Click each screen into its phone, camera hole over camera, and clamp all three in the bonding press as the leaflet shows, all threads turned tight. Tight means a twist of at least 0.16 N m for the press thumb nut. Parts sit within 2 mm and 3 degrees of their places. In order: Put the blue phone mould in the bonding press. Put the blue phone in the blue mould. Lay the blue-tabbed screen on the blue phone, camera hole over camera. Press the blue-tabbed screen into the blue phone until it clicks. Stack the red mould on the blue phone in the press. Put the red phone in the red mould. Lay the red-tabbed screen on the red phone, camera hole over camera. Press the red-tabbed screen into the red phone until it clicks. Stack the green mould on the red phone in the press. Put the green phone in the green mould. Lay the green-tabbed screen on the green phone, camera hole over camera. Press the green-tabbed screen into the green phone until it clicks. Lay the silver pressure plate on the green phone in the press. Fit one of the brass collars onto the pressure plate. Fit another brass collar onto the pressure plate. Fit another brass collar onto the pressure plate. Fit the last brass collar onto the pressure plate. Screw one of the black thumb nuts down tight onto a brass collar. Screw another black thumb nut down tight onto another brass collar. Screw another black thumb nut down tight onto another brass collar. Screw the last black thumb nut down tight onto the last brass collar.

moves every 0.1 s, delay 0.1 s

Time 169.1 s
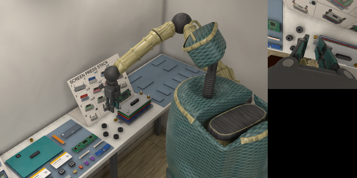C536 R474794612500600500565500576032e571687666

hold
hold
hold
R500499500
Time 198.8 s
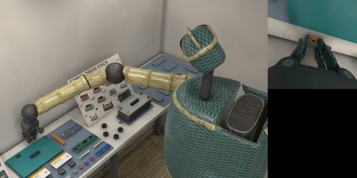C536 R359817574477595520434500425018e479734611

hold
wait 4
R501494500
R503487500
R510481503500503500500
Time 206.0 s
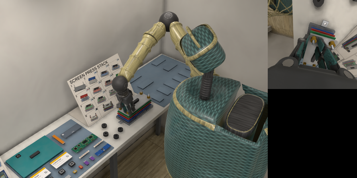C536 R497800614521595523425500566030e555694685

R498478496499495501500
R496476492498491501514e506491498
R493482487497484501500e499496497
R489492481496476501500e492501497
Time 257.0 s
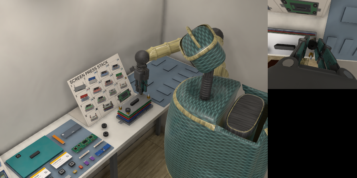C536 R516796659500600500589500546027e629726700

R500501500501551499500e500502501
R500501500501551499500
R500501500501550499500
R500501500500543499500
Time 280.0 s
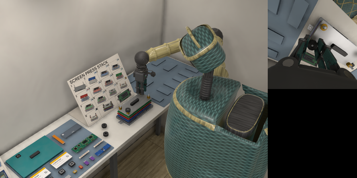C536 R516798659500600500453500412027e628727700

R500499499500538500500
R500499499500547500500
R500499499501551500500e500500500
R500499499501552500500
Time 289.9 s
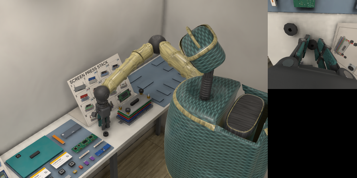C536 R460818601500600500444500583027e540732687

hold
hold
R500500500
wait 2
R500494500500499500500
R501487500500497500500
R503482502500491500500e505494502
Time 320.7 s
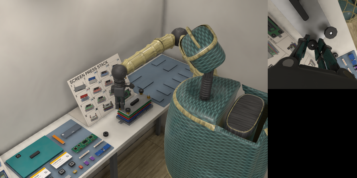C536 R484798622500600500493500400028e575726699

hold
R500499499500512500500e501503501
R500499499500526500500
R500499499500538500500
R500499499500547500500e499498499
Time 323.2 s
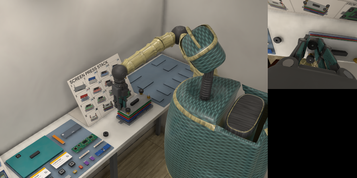C536 R484798622500600499582500557028e575723699

R499499501501518500500
hold
hold
R499499501501510499500
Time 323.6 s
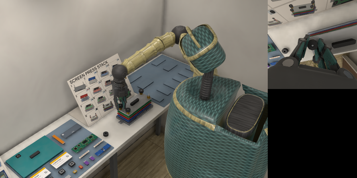C536 R484798622500600499595501530028e576722699

R499499501501520499500
R499499501501523500500e497499498
R499498501501522500500
R499498501501514499500
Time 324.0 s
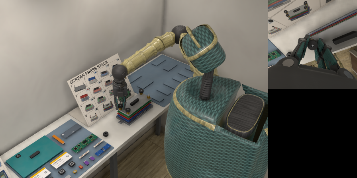C536 R484798622500600499600500507028e575722699

hold
hold
R500500500500500500500
hold
hold
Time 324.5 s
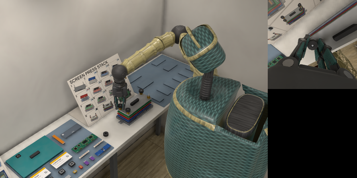C536 R484798622500600500600500496028e575722699

hold
R500500500500500500511
hold
hold
hold
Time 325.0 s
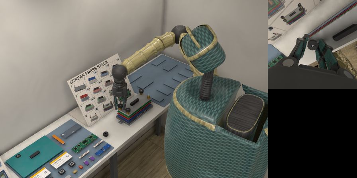C536 R484798622500600499600500496039e575722699

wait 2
R500499499
R500494499
R499488500
R498481498501496500500
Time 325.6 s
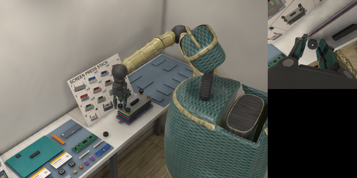C536 R484796622500600500600500496039e576720699

R497477495501491500505
R495480491500486500500
R494488489500481499500e489497497
R492496486500474499500e483502496
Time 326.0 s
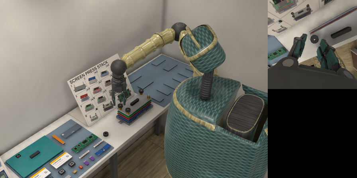C536 R482788619500600500599500516044e572716697

R490501483499468500500
R489505479499462500500
R488509476500457500500e472507492
R487511474500454500500e470509491
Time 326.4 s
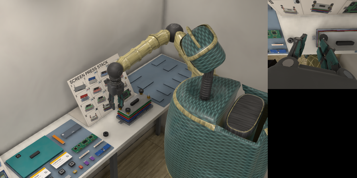C536 R478790610500600500575500566044e562718695

R487513474500453500500e470510490
R487512475499453500500
R487512474499453500500
R486512474499453501500e472507487
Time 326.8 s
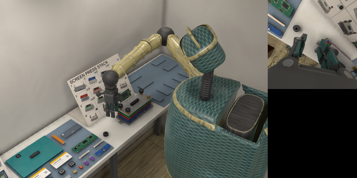C536 R472795599501600500513500599044e549721690

R486512474500453501500e472510487
R488512476500456500500e474512488
R490513478499460500500
R491514482499467500500
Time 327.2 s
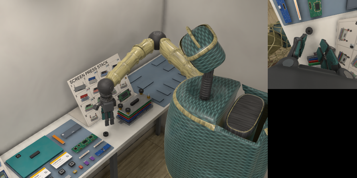C536 R467800590500600500456500590044e540725686

R493516486500474500500
R495518490500481500500
R497520493500488501500
R498517497500494501500
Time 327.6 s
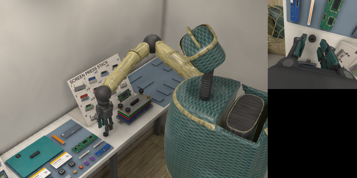C536 R464809584500600501426500567044e532729681

R500510499
R500504500
R500501500500500500500e501505501
hold
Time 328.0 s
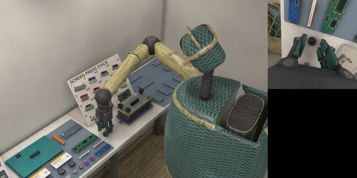C536 R464811584500600500425500566044e531731681

hold
R500499499
hold
hold
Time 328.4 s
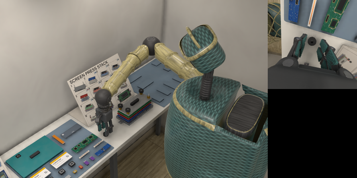C536 R464811584500600500425500566044e531732681

hold
R500505500
R501511499
R501513499
R501513500
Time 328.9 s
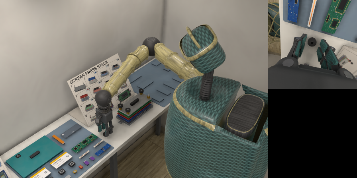C536 R464814584500600500425500566044e531733681

R501510500
R500507500
hold
hold
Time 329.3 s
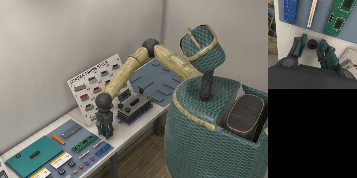C536 R464818584500600500425500566044e531735681

R500499499500500500474
hold
hold
hold
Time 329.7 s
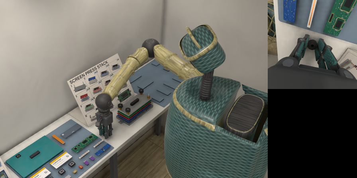C536 R464818584500600500425500566028e531735681

hold
hold
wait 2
R500494500
R500486500
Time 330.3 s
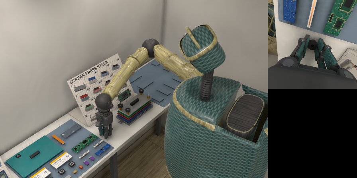C536 R464818584500600500425500566027e531735681

R500473500
R501462500500499500500e505482502
R504455503500496500500e511479506
R507456508500492499500e515478508
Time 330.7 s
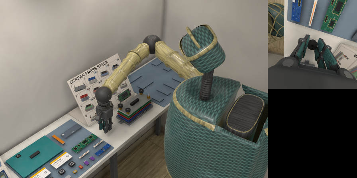C536 R465802584499600500423499564027e533727682

R514464516500485499500
R520474522500478499500
R527484531500470500500
R532492536500464499500e549502525
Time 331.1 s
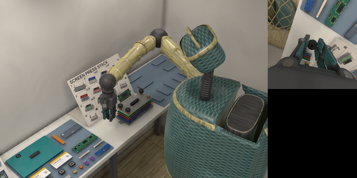C536 R471791592500600500409499542027e542721686

R535495539500462499500e553507524
R536496540500461499500e557506522
R535497539500461499500e557507519
R536497539500461499500
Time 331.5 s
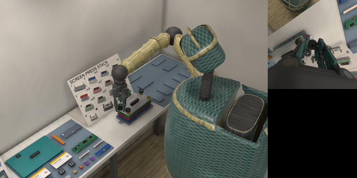C536 R488788611499600500402499478027e572724698

R536497540500461499500
R536497540500461499500
R535496539500461499500e562509507
R535497539500461499500e561510503
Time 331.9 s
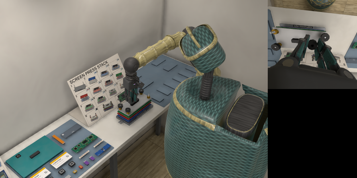C536 R502787626500600499426499433027e592725702

R535497539501461499500e560509500
R533497537501463500500
R529499531500469500500
R524502526500474499500
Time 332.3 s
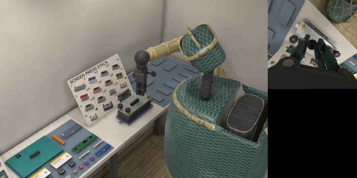C536 R518786644499600500478499402027e624730701

R516508518501482499500
R509514511501489500500
R504513505500494500500
R501508501
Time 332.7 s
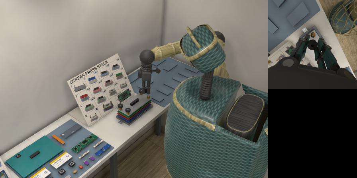C536 R523790649500600500497500400027e632732700

R500504499
R500501499
hold
hold
hold
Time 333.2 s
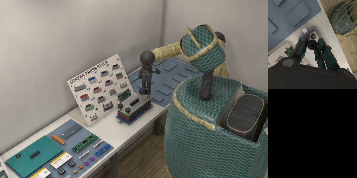C536 R523791649500600500498500400027e633733700

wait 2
R503500499
R506501500
R508502500
R508502500
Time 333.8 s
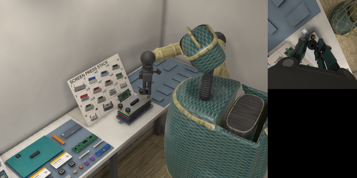C536 R525792649500600500498500400027e636733699

R506502500
R503502499
R501503499
R500504499
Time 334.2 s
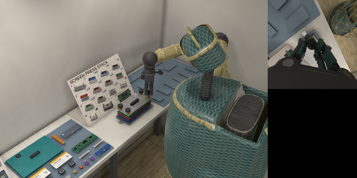C536 R527793650500600500498500400027e637734699

R500504499
R500503499
hold
hold
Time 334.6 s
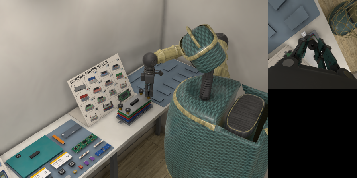C536 R527795649500600500498500400027e637734699

hold
hold
R499500500
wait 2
R500502499
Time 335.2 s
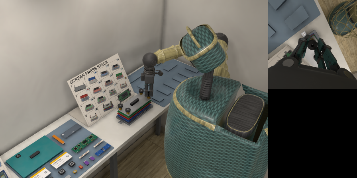C536 R527795650500600500498500400027e637734699

R500505499
R500505500
hold
R499502500
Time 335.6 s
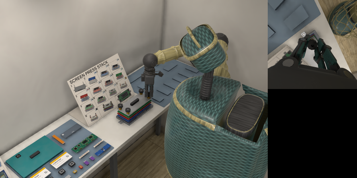C536 R527796649500600500498500400027e638734699

R499502500500502500500
R499502500500512500500
R499502499501525500500e500504501
R499502499501538500500
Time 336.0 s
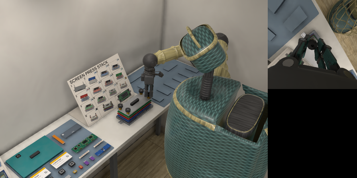C536 R527796649500600500485500401027e638734699

R499502499500546500500
R499502499501550500500
R499502499501551500500
R499502499500551500500
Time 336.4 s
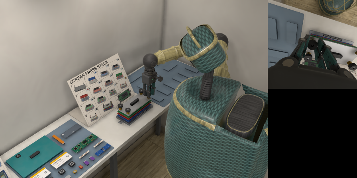C536 R527796649500600500420500440027e638734699

R499502499500551499500e498504501
R499502499501551499500
R499502499501551500500
R499502500500551500500
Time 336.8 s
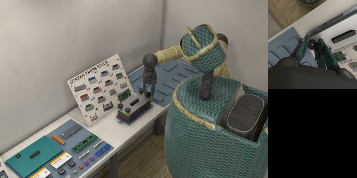C536 R527796649500600500400500502027e637735699

R499502500500551500500
R499502500500551500500
R499502500500551500500e499502500
R499502500501551499500
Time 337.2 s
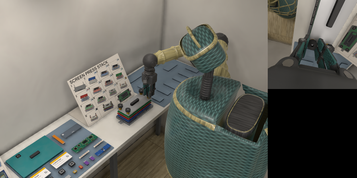C536 R527796649500600500429500571027e637734699

R499502500501551500500
R499501500500552500500
R499501500500551500500e500502500
R499501500501551500500
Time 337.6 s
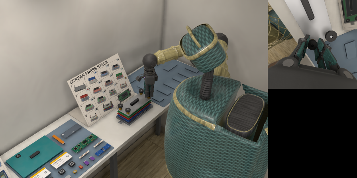C536 R527796649500600500507500600027e637735699

R499501500501551500500
R499501500501551500500
R499501500501551500500e498502500
R499501500501551500500
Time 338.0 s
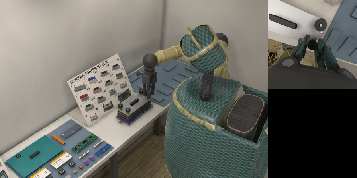C536 R527796650500600500574501567027e638735699

R499501500501551499500
R499501500501551499500
R499501500501552499500
R499501500501551499500e498502501
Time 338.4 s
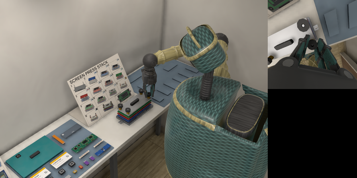C536 R527796650500600499600500507027e638734699

R499501500501544499500
R499501500501534499510
R499501500501511499500
R499502499500486500500
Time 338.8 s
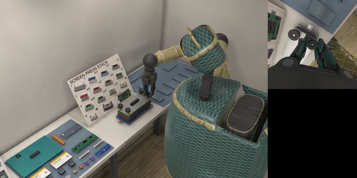C536 R527797650500600500589500454037e637735699

R499501499500467500500
R500500499500456500500
R500499500500451500500e500503500
R500499500500449500500
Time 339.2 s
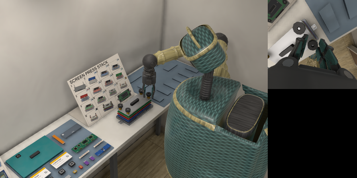C536 R527797649500600500599500513037e637735699

R500500500500449500500
R500500499500450500500
R500500499499450500500
R500500499499449500500e501503500
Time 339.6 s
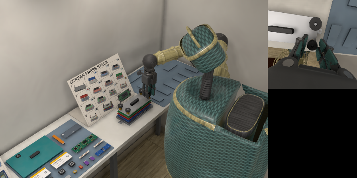C536 R527797650500600500570500571037e637735699

R500500500500449500500
R500500500500450500500
R499499499500450500500
R500499499500450500500
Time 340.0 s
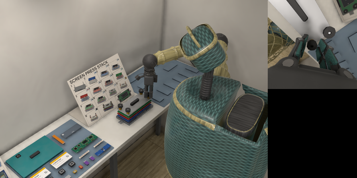C536 R527797650500600500492500600037e637735699

R500500499500450500500
R500500499500450500500e499504500
R500500500499449500500
R500500500499449499500
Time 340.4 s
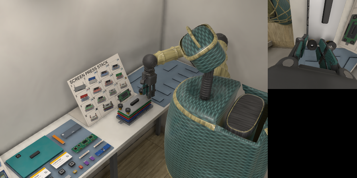C536 R527797649500600500432500573037e637735699

R500499500500450500500
R499499499500450500500
R500500499500450500500
R500500499500449500500e499503500
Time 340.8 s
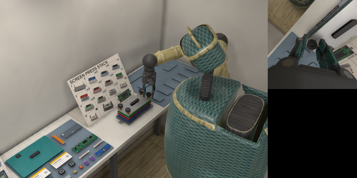C536 R527797650500600500400500497037e637734699

R500500499500449500500
R500500500499450500500
R499499500499450500500
R500499499500450500500
